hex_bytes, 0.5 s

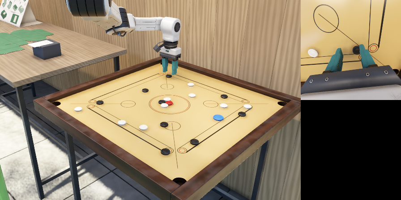R 98 582 1451, 0 100 -1, -77 0 64, 46. Base. Camera 626, 0 46 89, 100 0 0

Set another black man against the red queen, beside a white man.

7218988748008028EB825800800800
